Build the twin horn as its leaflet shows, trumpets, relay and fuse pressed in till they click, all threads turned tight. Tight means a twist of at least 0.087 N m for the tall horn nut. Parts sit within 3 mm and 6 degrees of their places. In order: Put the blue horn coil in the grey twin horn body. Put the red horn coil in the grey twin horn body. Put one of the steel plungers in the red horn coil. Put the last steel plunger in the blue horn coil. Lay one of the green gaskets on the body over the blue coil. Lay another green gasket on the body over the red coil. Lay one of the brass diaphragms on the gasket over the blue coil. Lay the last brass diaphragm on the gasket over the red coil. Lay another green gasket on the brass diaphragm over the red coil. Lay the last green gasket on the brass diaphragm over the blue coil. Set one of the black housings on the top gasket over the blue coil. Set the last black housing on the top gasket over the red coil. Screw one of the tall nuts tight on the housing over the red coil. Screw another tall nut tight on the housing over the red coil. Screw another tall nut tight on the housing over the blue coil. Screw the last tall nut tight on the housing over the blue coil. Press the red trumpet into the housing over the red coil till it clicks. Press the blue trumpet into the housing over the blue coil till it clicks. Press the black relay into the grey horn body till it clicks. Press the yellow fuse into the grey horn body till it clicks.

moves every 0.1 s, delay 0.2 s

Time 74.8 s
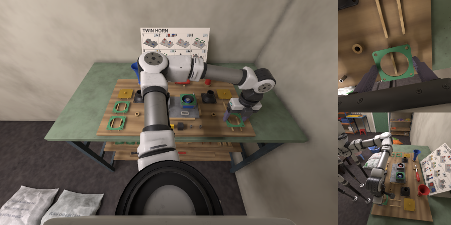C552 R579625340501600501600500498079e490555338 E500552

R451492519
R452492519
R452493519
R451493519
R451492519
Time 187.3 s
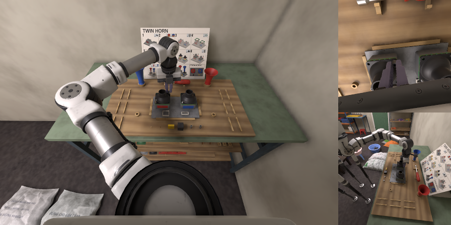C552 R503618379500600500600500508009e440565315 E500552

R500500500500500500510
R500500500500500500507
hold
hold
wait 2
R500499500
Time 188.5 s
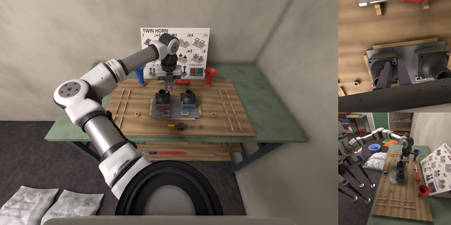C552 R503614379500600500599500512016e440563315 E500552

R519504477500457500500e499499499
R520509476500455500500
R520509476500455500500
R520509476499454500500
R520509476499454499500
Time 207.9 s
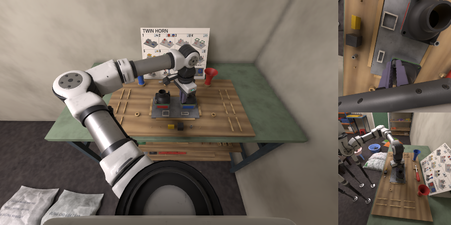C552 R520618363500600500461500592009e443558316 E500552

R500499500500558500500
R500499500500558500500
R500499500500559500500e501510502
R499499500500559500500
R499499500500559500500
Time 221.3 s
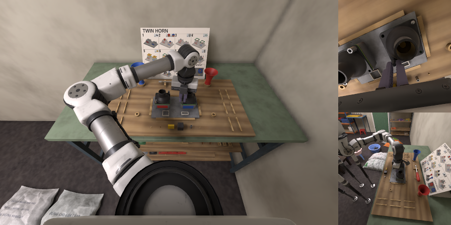C552 R520618363500600500598500481009e443567318 E500552

hold
hold
hold
R500498500
R500492500
R501486498500497500500
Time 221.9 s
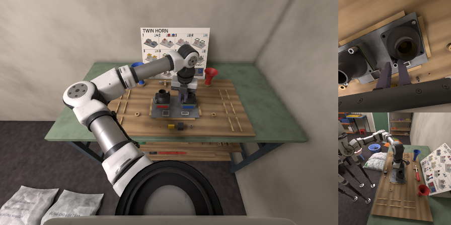C552 R520618363500600500598500481016e443567317 E500552

R503485492500483500500
R505488485500468500506
R506498481500458500500e499495498
R507508479500452500500
R508513478500450499500
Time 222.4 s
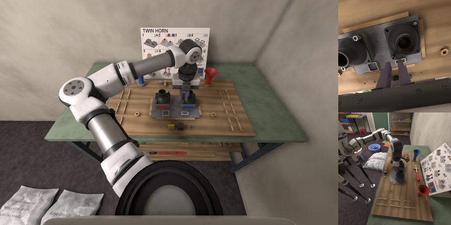C552 R521612360500600500600500506016e443563317 E500552

R508513477500450499500
R508513477499450500500
R507513478499450500500
R507513478500450500500
R507513478500450500500e500500500
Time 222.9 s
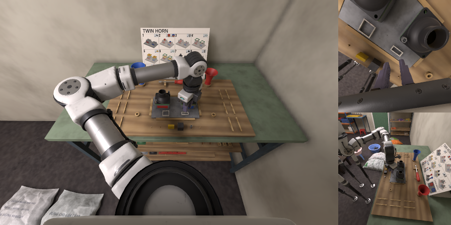C552 R526618347500600500549500587022e441561315 E500552

R507513478500451500500
R507513479500455499500
R505512484500465500500
R503510490500476500500
R502506495500488500500
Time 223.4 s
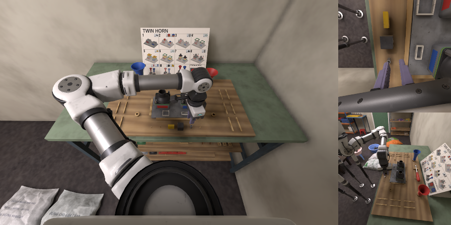C552 R529625336500600500472500596022e442560315 E500552

hold
hold
hold
R500504500
R500508500
R501510500
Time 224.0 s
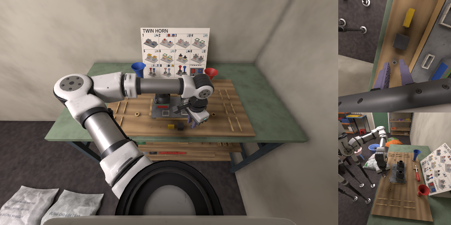C552 R530627333500600500451500587022e442560316 E500552

R501509500500500500485
R500506500
hold
R500501500
hold
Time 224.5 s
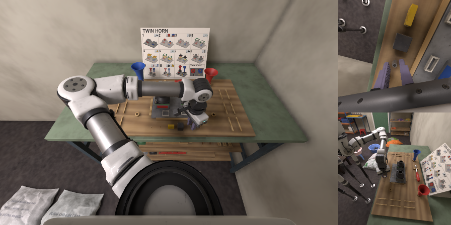C552 R530632333500600500452500587022e442562317 E500552

hold
hold
R500500500500500500497
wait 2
R500492500
R500482501500498500500
R501472510500486500500
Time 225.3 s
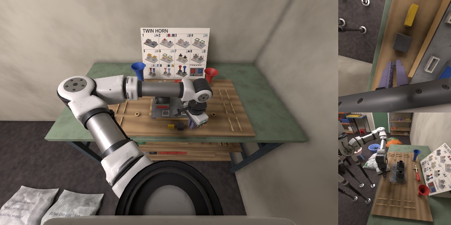C552 R530631333500600500452500587009e442562317 E500552

R503468520500471500500
R505473527500460500500
R505480530500455500500
R505482532500453500500e512486506
R505483532500452500500e512487506
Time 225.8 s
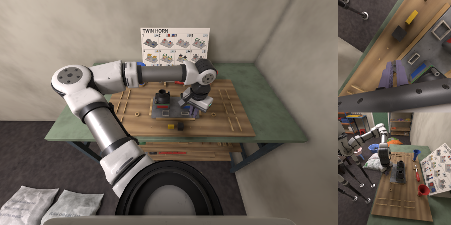C552 R532617344500600500413500549009e446552317 E500552

R505483532501452500500e514485506
R505483532501452500500
R505483532500452500500
R505483532500452500500e516494509
R505484532500453500500e516502511
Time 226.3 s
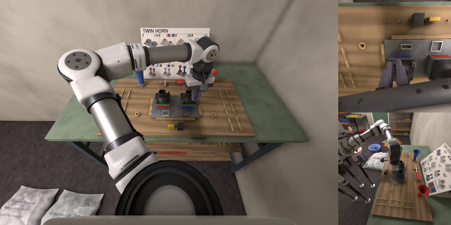C552 R534608360500600500404500471009e452546320 E500552

R505488532500453500500e517499510
R505501530501456500500e517498509
R505514526501462500500
R502522516500476500500
R501521507500490500500
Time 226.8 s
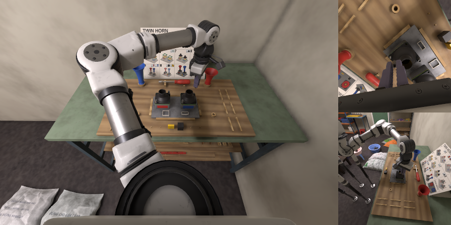C552 R537604376500600500458500409009e461543325 E500552

R500513501
hold
hold
hold
R499508500
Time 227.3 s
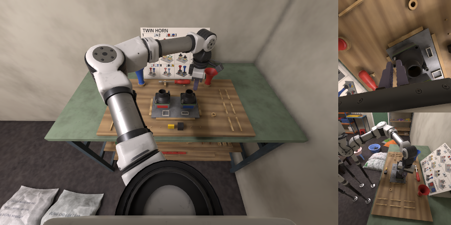C552 R537611379500600500472500404009e464546327 E500552

R499515500
R499516500
R500511500
R500505500
hold
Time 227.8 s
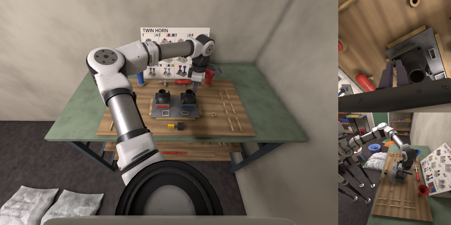C552 R537616379500600500472500404009e463548328 E500552

hold
R500501500500523500500
R500501500500547500500
R500501500500557500500
R500501500501558500500
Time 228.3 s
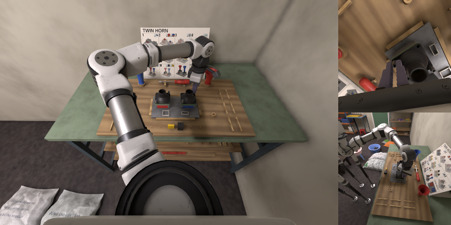C552 R537617379500600500451500413009e463549328 E500552

R500500500501558499500
R500500501500558499500
R500500501500558500500
R500500501500558500500
R500500501500558500500
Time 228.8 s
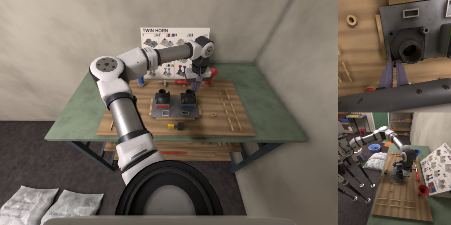C552 R537617379500600500400500501009e462554329 E500552

R500500501501558500500
R500500501501558499500
R500500501500557499500
R500500501500557500500
R500500501501558500500
